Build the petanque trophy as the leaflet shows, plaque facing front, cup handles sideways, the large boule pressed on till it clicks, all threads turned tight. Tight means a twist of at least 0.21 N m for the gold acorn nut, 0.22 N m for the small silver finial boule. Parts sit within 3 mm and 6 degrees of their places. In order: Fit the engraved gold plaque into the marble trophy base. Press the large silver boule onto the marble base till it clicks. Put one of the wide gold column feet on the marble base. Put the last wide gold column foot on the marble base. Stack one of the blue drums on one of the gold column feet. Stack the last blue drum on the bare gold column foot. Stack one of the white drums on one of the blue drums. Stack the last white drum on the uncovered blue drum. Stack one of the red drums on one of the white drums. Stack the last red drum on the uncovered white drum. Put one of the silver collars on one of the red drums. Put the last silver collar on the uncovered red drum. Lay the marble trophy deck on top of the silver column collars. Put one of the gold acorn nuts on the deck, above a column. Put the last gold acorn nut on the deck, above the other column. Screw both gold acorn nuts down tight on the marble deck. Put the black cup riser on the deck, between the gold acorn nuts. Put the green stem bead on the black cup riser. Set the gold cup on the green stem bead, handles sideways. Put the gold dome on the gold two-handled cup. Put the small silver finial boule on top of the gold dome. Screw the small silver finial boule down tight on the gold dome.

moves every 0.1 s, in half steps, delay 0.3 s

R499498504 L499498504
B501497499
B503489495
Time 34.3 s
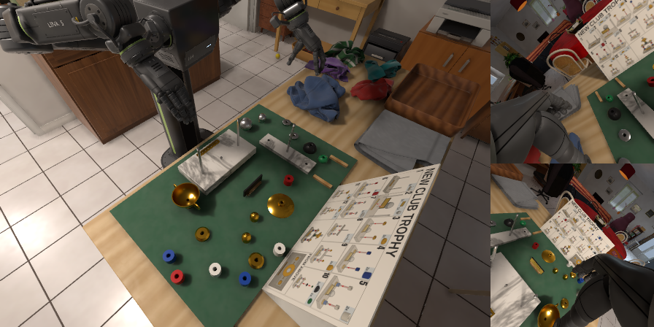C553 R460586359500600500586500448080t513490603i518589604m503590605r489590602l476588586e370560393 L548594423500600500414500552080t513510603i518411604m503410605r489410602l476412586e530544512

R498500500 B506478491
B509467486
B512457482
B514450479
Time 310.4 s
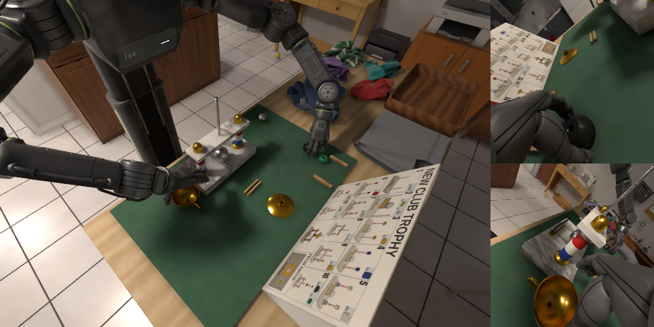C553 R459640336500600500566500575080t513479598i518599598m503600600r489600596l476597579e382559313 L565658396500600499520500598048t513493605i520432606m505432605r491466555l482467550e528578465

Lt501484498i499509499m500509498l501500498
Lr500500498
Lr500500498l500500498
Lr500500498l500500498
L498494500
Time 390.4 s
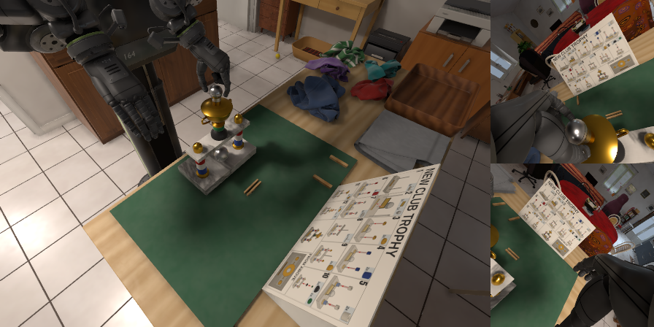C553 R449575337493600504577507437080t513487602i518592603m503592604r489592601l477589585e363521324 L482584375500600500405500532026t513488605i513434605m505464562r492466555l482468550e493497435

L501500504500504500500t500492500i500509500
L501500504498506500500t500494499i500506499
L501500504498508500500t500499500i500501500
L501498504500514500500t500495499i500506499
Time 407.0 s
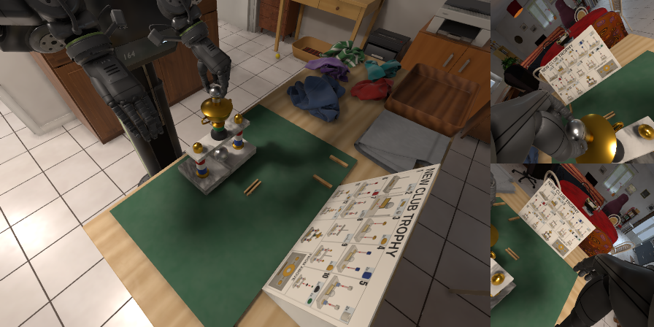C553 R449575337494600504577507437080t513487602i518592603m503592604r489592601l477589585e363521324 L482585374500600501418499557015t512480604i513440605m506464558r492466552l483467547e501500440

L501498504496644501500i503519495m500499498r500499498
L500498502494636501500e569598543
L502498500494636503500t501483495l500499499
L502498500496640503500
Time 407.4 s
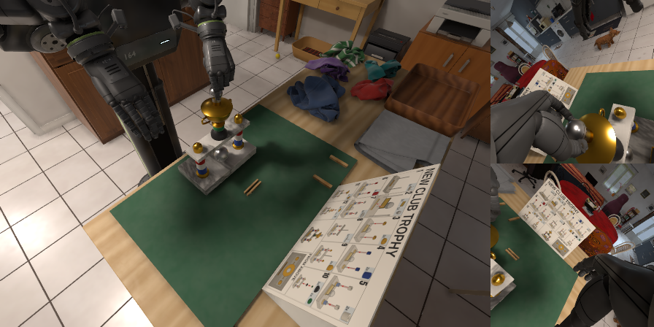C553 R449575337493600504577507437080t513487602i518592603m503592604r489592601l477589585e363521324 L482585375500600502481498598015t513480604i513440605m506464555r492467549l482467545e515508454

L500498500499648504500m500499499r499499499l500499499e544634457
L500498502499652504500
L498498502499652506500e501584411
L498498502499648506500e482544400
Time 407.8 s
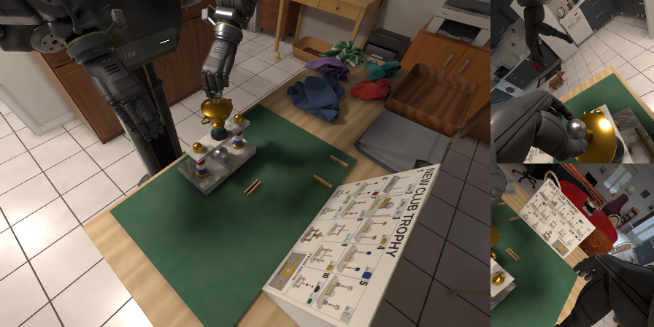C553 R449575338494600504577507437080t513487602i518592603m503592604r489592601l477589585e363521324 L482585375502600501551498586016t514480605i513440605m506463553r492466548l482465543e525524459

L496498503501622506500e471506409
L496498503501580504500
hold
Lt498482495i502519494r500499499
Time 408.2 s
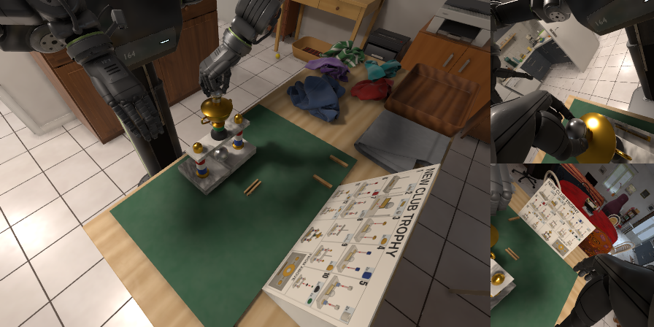C553 R449575337493600504577507437080t513487602i518592603m503592604r489592601l477589585e363521324 L483585375502600500597499524016t515479604i513440605m506462552r491465547l482465543e527539448

hold
hold
hold
L498498500500494500500t499490498i502510498
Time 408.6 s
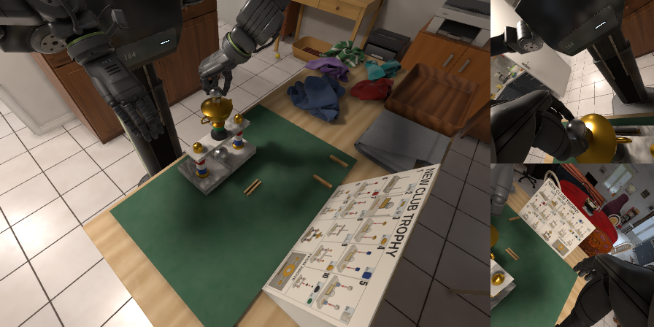C553 R449575337493600504577507437080t513487602i518592603m503592604r489592601l477589585e363521325 L483585375499600500599501490016t515480604i513440605m506462552r491465547l482465543e524538441

L498498500500482500500t500499500i501500500
L500498500500444500500t500501500i500499500e512484539
L500498500500404500500t500501500i500498500
L500500502500372500500t500501500i499498500e513446591
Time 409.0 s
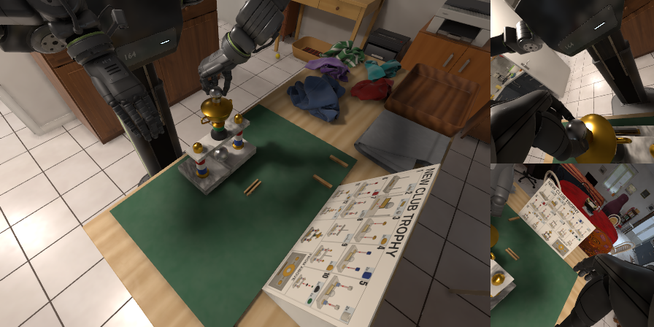C553 R449575337493600504577507437080t513487602i518592603m503592604r489592601l477589585e363521325 L482585374500600500600500490017t515481605i513440605m506462552r491464547l482465543e524538440

L501498504498356500500t500502500i500497500
L501496506498350502500t499506500i500496500m500501504r500501503l500502502e473386581
L499494504496354503500t499505500m500501505l500501502
L497494505495382505500t499503500i500498500m500500505r500502506l501502505
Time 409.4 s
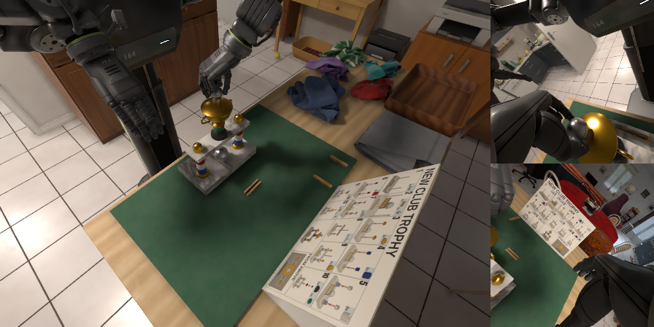C553 R449575337493600504577507437080t513487602i518592603m503592604r489592601l477589585e363521324 L483585374501600501592498538020t515483605i513438605m506462552r491464547l482465543e526534448

L497494505494414503500t499501500m500500505r500500504l500500503
L497496505496438503500m500500504r500500502l500500502e407388487
L501498504498452500500m500501504r500500502l500500501
L501498504500456500500t499500500l500500501
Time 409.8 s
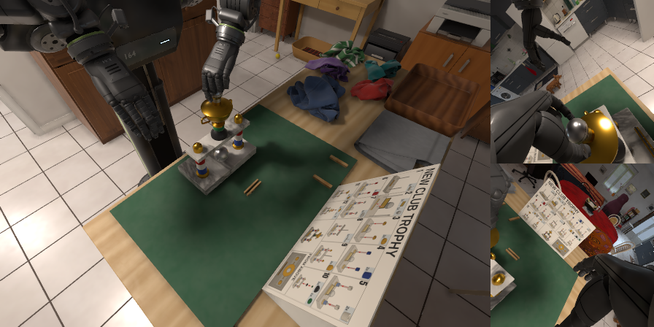C553 R449575338493600504577507437080t513487602i518592603m503592604r489592601l477589585e363521324 L483585374501600501543499590026t514487605i513434605m506463558r491466551l482467547e520514458

L501498506500458500500l500500501
L501498508502458500500r500500502l500500501e377426459
L499500508502442500500e453472482
L499500506500418500500l501500501e528518496
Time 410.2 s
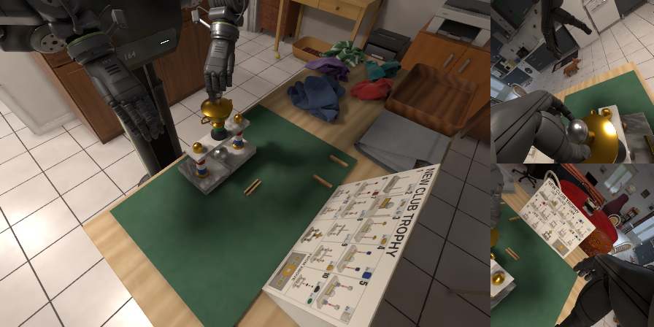C553 R449575337493600504577508437080t513487602i518592603m503592604r489592601l477589585e363521324 L483585374500600500517500599026t513488605i513434605m506464562r491466554l481467548e505497455

L502498502498392500500e563546487
L506494499494370499500e540542458
L504494497496358499500l500501501e520542428
L496494501498350498500e493534408
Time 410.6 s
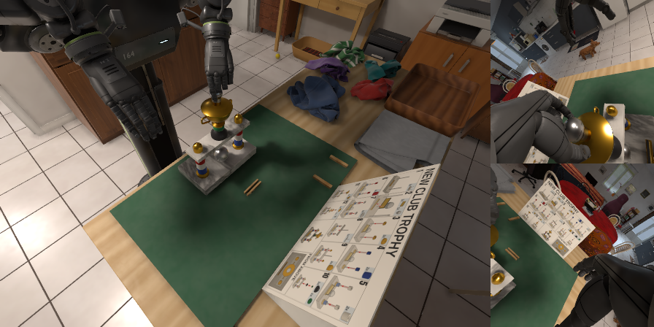C553 R449575337494600504577507437080t513487602i518592603m503592604r489592601l477589585e363521324 L482585375500600503484497599026t513488605i513434605m506464562r491466555l482467549e494490451

L492496503500362498500e460518407
L493498505500402498500e456504432
L495500507500444498500
hold
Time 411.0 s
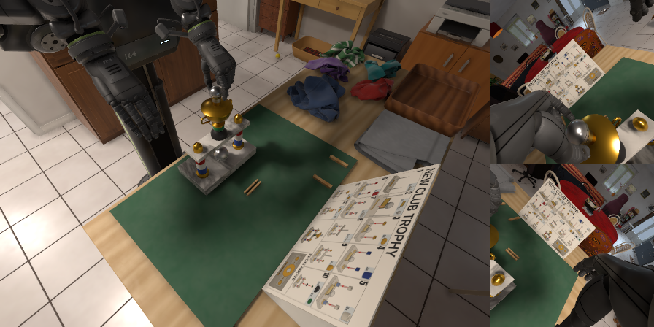C553 R449575337493600504577507437080t513487602i518592603m503592604r489592601l477589585e363521324 L483585374499600500422499562026t513488605i513434605m506464562r491466556l482468550e499496444

hold
hold
hold
Lt500496500i500504500
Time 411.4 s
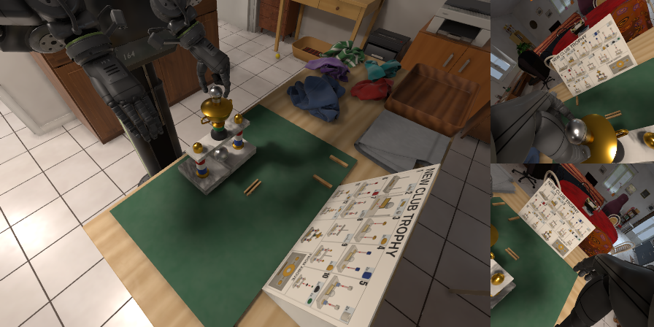C553 R449575337493600504577507437080t513487602i518592603m503592604r489592601l477589585e363521324 L482585375500600499406500533026t513488605i513434605m506464562r491466556l482468550e494497435

Lt500495500i500505500
Lt500494500i500505500
Lt500494500i500505500
Lt500495500i500505500
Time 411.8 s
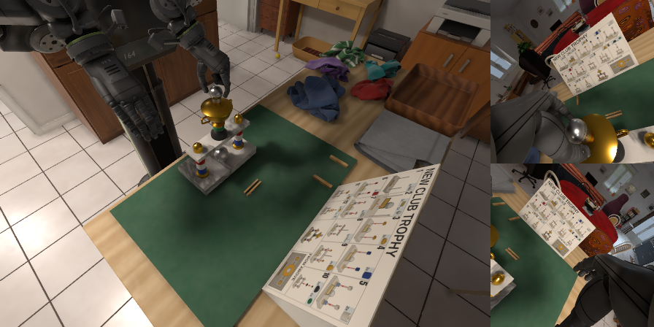C553 R449575337493600504577507437080t513487602i518592603m503592604r489592601l477589585e363521324 L482585375500600500405500533024t513486605i513436605m506464562r491466556l482468550e493497435

Lt500498500i500499500
Lt500489497i501511497m500500499r500500499l501500499
Lt502475491i503525491m500500497r500500497l501500498
Lt504464483i506536483
Lm500500497l501500498
Lt504464483i507536483m500500497r500500498l501500498
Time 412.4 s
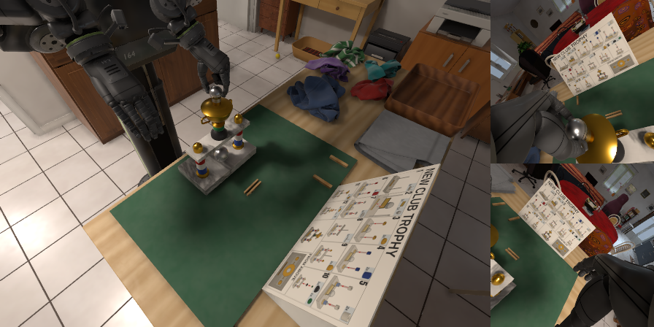C553 R449575337493600504577507437080t513487602i518592603m503592604r489592601l477589585e363521324 L482585375500600500406500533015t513480605i512440605m506464562r491466555l482468550e493497435

Lr500500498
Lm500500497r500500498l500500498
hold
Lm500500497r500500498l500500498
hold
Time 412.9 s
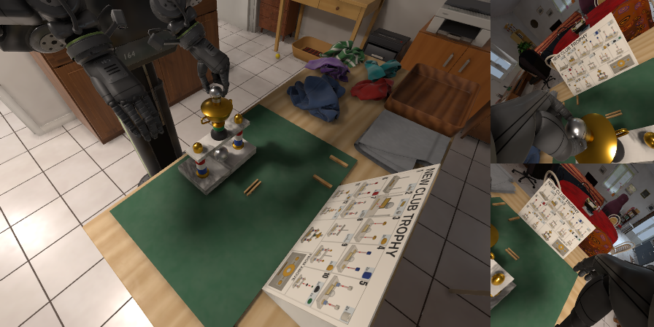C553 R449575337493600504577507437080t513487602i518592603m503592604r489592601l477589585e363521324 L482585375500600500406500533014t513479604i512441605m506463557r492466551l483468546e493497435

hold
Lm500499499r500499498l500499499
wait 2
L502498502500522500500
L502498502500546500500
L503498504500564500500e561522544
L501498504500574500500
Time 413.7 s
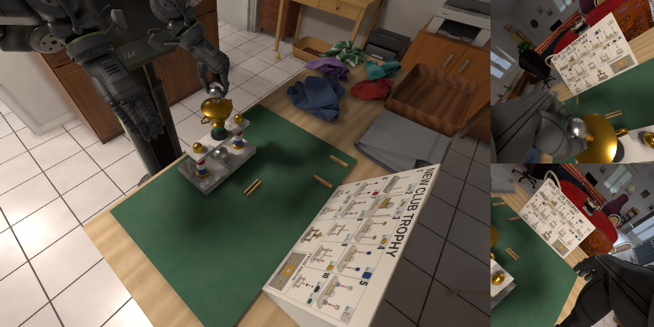C553 R449575337493600504577507437080t513487602i518592603m503592604r489592601l477589585e363521324 L482585375500600500406500533014t513479604i512441605m506463553r492465548l482467544e493497435

L500498502500576500500
L500498502500576500500
L500498502498576500500
L500498502498570500500
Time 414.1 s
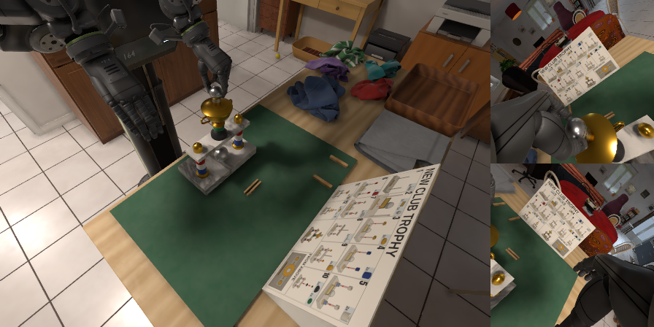C553 R449575337493600504577507437080t513487602i518592603m503592604r489592601l477589585e363521324 L482585375500600500418500557014t514479604i512441605m506462553r492465548l482466544e500499440

L500498502498552500500
Lt500465483r500499499l500499499
hold
hold
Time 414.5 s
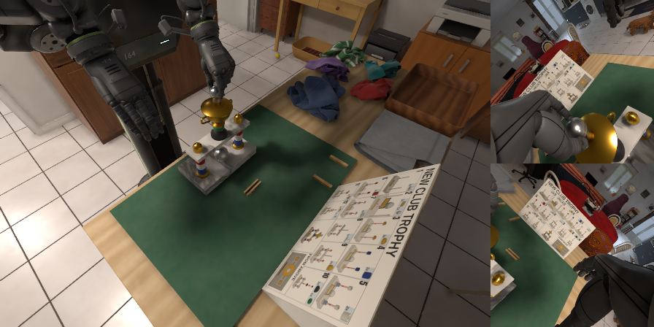C553 R449575337493600504577507437080t513487602i518592603m503592604r489592601l477589585e363521324 L483585375500600500446500584014t515479604i512441605m506462553r492465548l482466544e509503448

hold
hold
L498496500500528500500t498465483i507536482r499499499l500499500
L498496500500554500500
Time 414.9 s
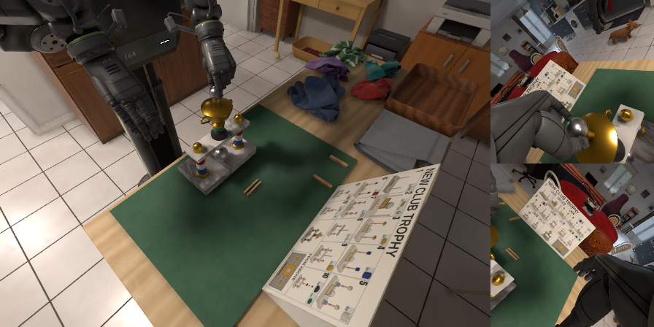C553 R449575337493600504577507437080t513487602i518592603m503592604r489592601l477589585e363521324 L483585375500600500457500590014t516479604i512441605m506462553r492465547l482466543e511505451

L498496500500576500500e530524540
L498496500498580500500
L498496500498562500500t497465484
hold
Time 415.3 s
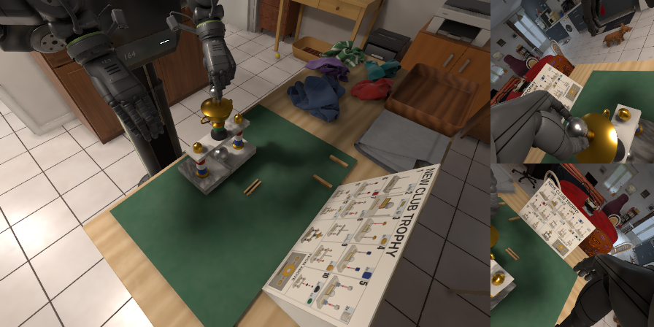C553 R449575337493600504577507437080t513487602i518592603m503592604r489592601l477589585e363521324 L483585375500600500467500594014t516479604i512441605m506462553r491464547l482465543e513506453

hold
hold
hold
Lt495465483
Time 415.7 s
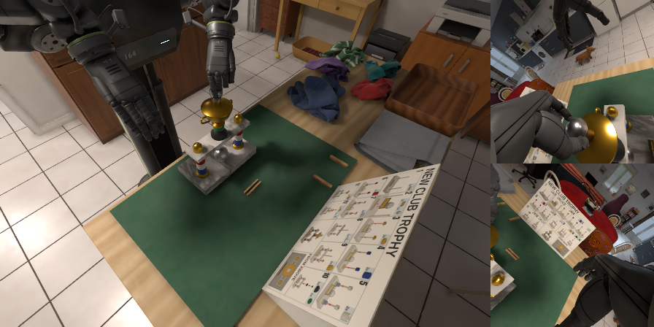C553 R450575337493600504577507437080t513487602i518592603m503592604r489592601l477589585e363521324 L483585375500600500501500600014t517479604i512441605m506462553r491464547l481465543e516509458

Lt496473489i505529488
Lt498490498i502511498
Lt500501500i500499500
Lt500501500i500499500
Lt499501500i500498500
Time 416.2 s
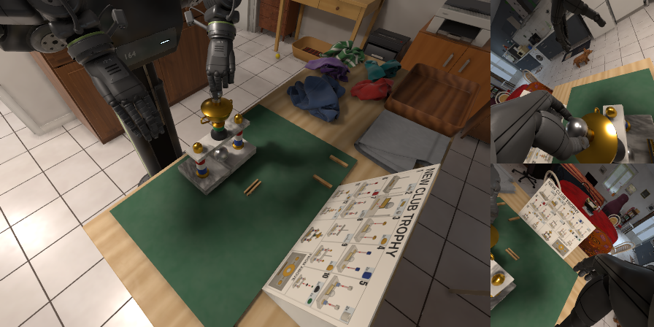C553 R450575337493600504577507437080t513487602i518592603m503592604r489592601l477589585e363521324 L483585375500600500503500600015t517479604i512441605m506462553r491464547l481465543e516509458

Lt499501500i500498500
Lt499506500i500495500m500500501r500501501l500501501
Lt497511499i500491500m500501505l500500502
Lt497508499i501494500m500501506r500502505l500501503
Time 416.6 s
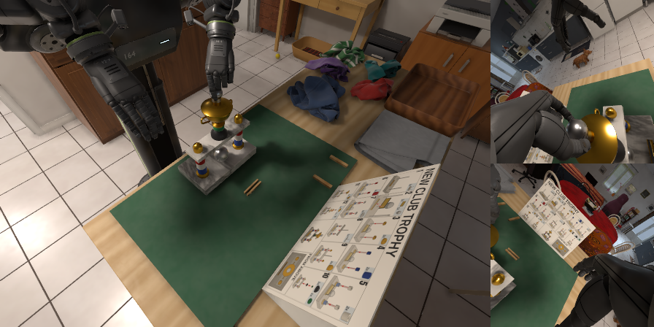C553 R449575337493600504577507437080t513487602i518592603m503592604r489592601l477589585e363521324 L482584374500600500504500600019t517482605i512438605m506462553r491464547l481465543e516509458

Li501498500m500501506r500501503l501502505
L498496502t499500500m499500504r500501506
L500476502m499500503l500500502
L501450504r500500504l500500501
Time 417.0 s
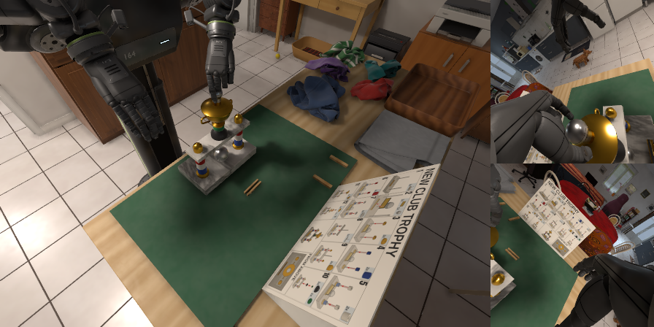C553 R449575337493600504577507437080t513487602i518592603m503592604r489592601l477589585e363521324 L483585374500600500504500600031t514491604i512431605m506464558r491466550l481466545e516509458

L508424513t499499500l500500501e490478542
L516406526e493482562
L532402542l501500501e502496583
L546404556e510512596
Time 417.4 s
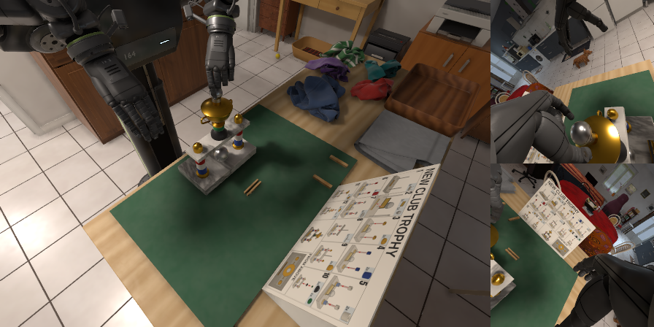C553 R449575337493600504577507437080t513487602i518592603m503592604r489592601l477589585e363521324 L483580374500600500503500600030t513491604i513431605m505464562r491466555l482467549e516508459

L549420558
L544438552
L529462536
hold
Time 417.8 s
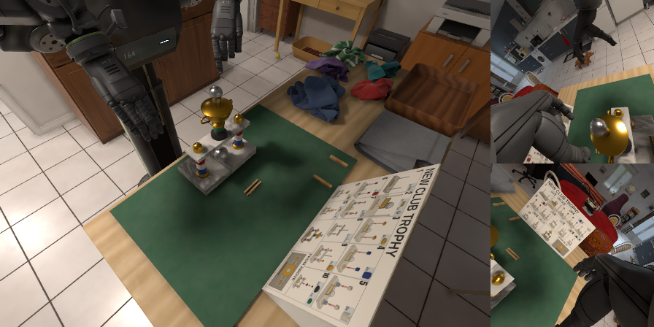C553 R449575337493600504577507437080t513487602i518592603m503592604r489592601l477589585e363521324 L488566380500600500503500600030t513490604i513431605m505464562r491466556l482467550e516507471

hold
hold
hold
hold
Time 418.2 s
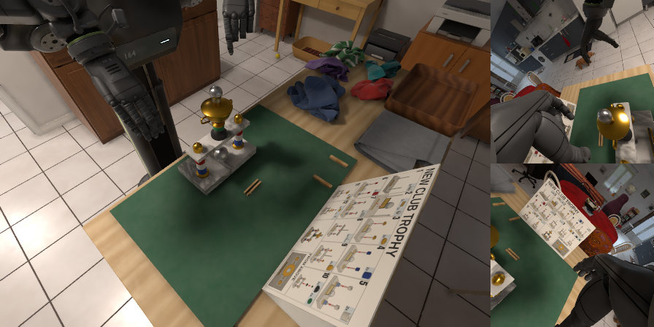C553 R449575338493600504577507437080t513487602i518592603m503592604r489592601l477589585e363521324 L493560386499600500504500600030t513490604i513431605m505464562r491466556l482467550e517510480

hold
hold
hold
hold
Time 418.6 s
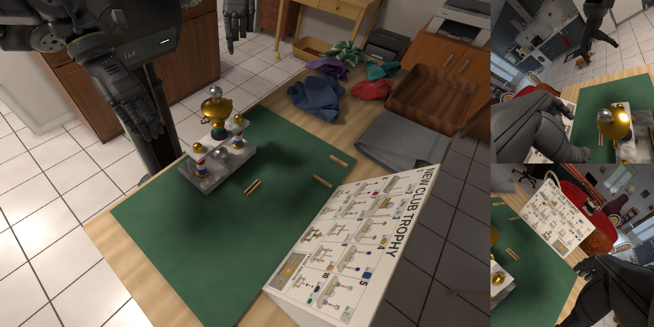C553 R449575337493600504577507437080t513487602i518592603m503592604r489592601l477589585e363521324 L493560386500600500504500600030t513490604i513431605m505464562r491466556l482467550e517510480

hold
hold
hold
hold
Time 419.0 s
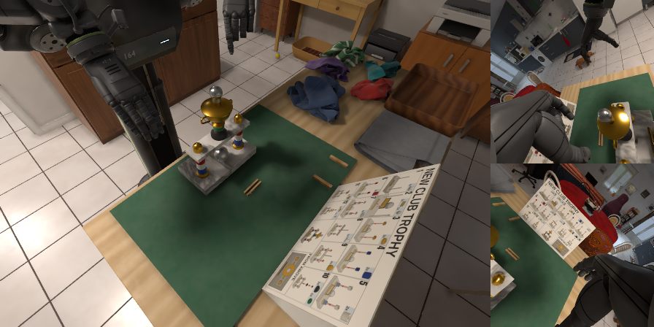C553 R449575337493600504577507437080t513487602i518592603m503592604r489592601l477589585e363521324 L493560386500600500504500600030t513490604i513431605m505464562r491466556l482467550e517510480

done
